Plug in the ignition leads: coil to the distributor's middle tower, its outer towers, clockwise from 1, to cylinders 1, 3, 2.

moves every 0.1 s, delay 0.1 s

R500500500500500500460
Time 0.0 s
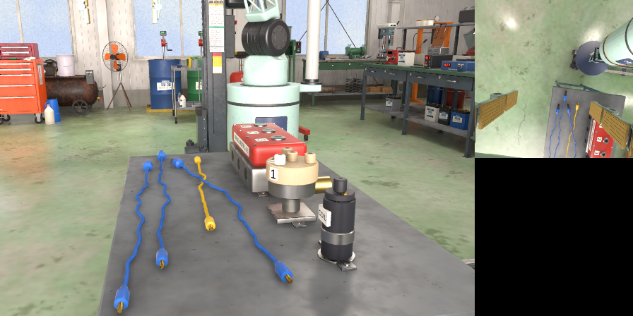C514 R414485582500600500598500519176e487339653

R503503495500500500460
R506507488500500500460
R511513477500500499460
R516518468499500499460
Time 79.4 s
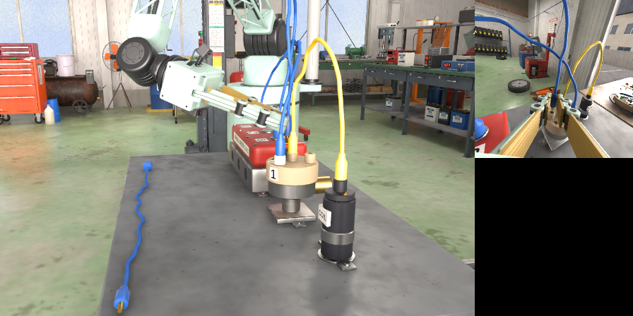C514 R517536466586532461459499409015e470411560

R500509500
R500508500500501500500
R500508500
R500506500
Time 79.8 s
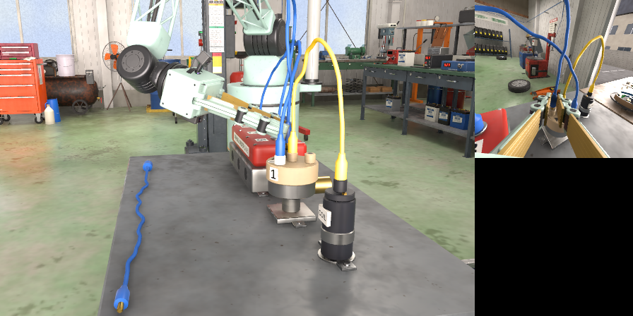C514 R517540466586531461459500409015e469415558

hold
hold
hold
hold
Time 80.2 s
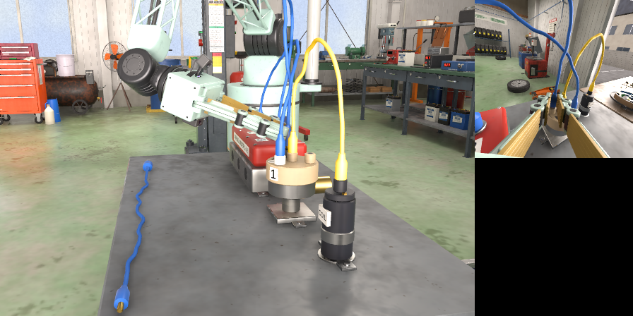C514 R517541466586532461459500409015e469415558

R500505500
R500509500501500501500
R500511499501500502500
R500513499502500503500
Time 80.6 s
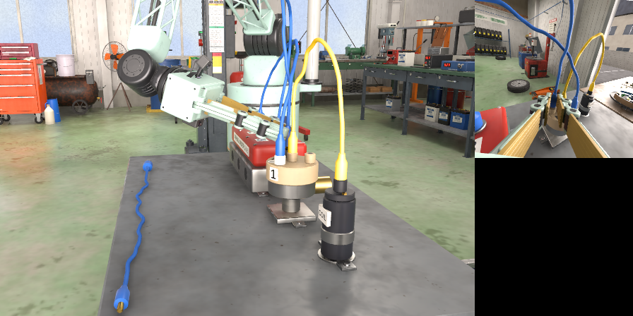C514 R517542466586531461459500409015e469416557

R500511500
R500512500
hold
hold
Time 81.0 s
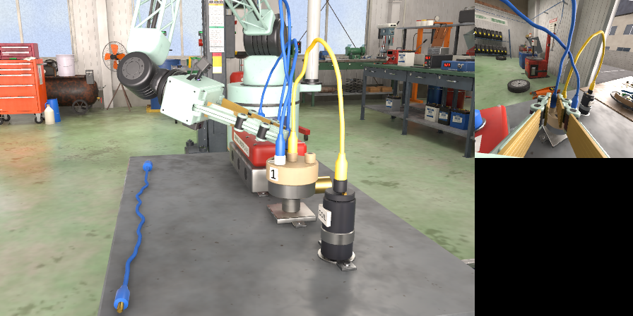C514 R517543466586531461459500409015e469417557

hold
hold
hold
hold
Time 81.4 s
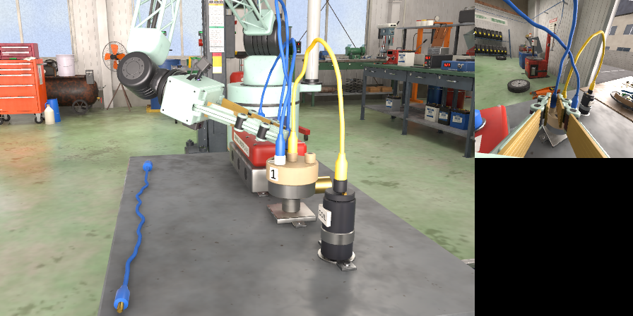C514 R517543466586531461459500409015e469417557

R501507500
R500502500501500502500
R500500500501500501500
R500499500
hold
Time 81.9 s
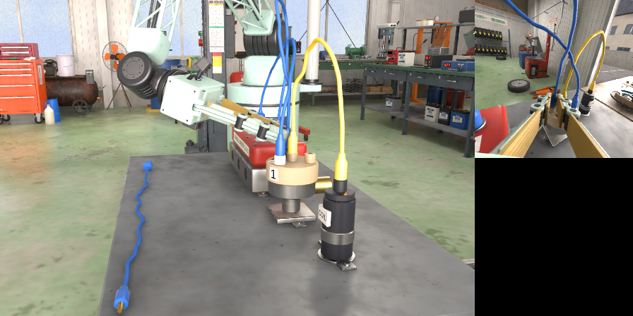C514 R517543466586532461459500409015e469416557

R500499500500500500500
hold
hold
R500499500500500500510
R500499500500500500509
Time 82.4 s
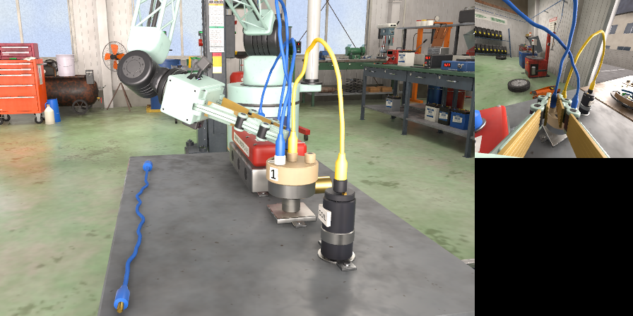C514 R517543466586532461459500409015e469416557

hold
hold
hold
hold
R497499501
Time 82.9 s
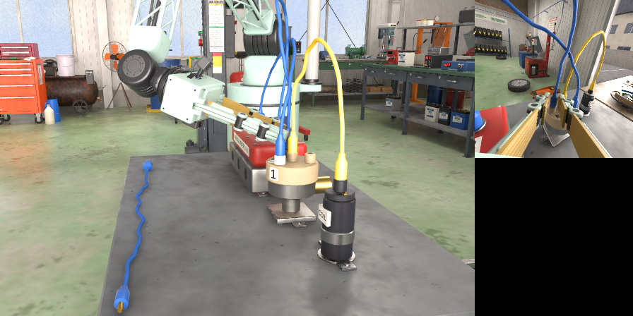C514 R518542466586532461459500409024e469416557

R492497503
R486495506
R481494509
R482494509
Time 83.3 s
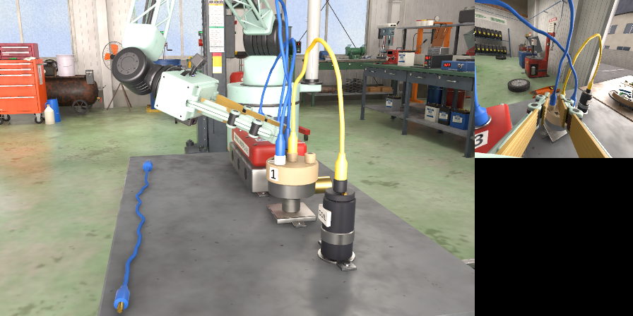C514 R512540468586532461458500409025e466414560

R486495507
R492497504
hold
hold
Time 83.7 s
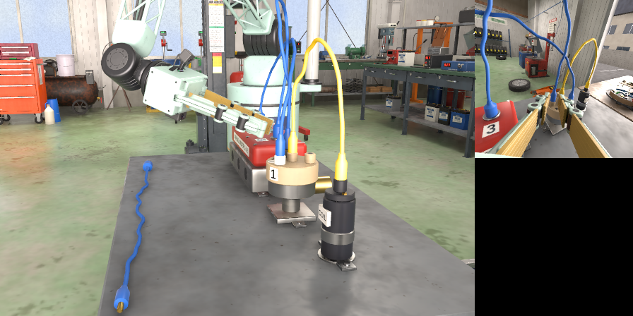C514 R508539470586532461459500409025e463413562

hold
hold
R495501503502501501516
R490502507505503503500
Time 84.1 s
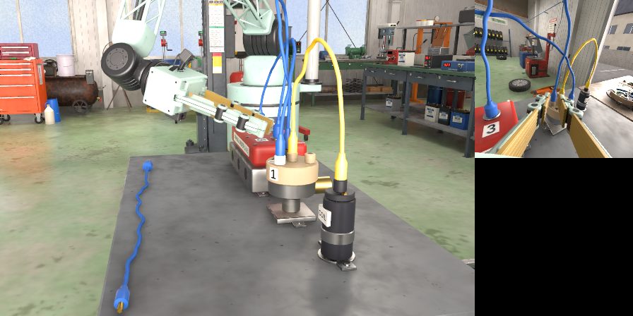C514 R507539470586533461458501409024e463413562

R483503512509504506500
R478504515511505508500
R474505518513506510500
R473506520515506511500
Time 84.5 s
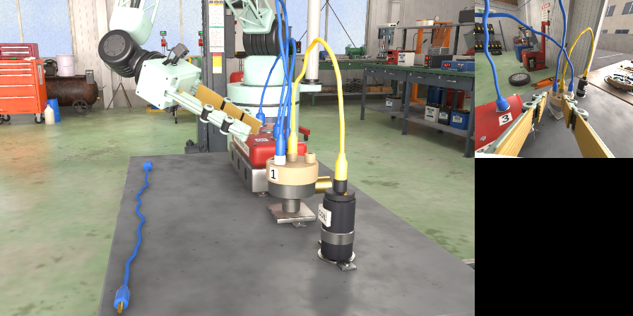C514 R498541477579547460450510414041e462403569

R474506521515506511500
R473507520515506511500
R472506520515507511500
R472507521515507512500
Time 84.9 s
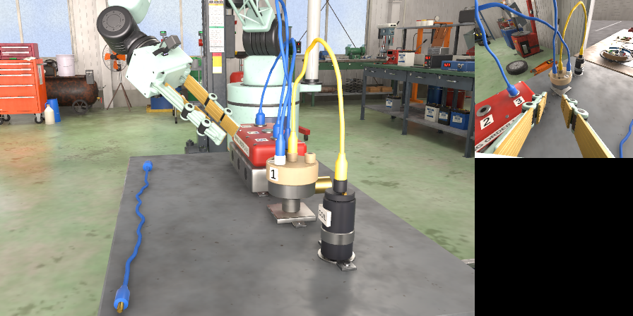C514 R487543485568563464441519421041e462395575

R473507522515507512500
R474507522515507512500
R474508523515507512500
R474508523515508512500
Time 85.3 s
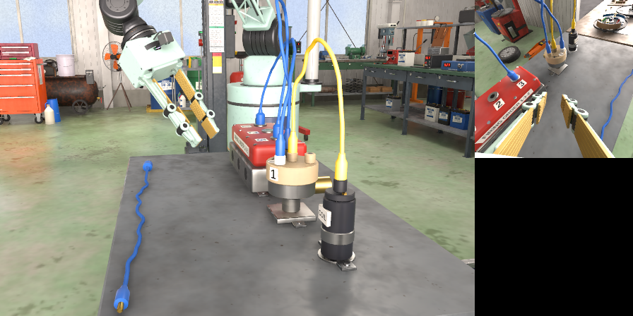C514 R474547496552581473428524435041e465386583

R474509523514508512500
R474510524514508513500
R474510525514508513500
R474509525514508512500
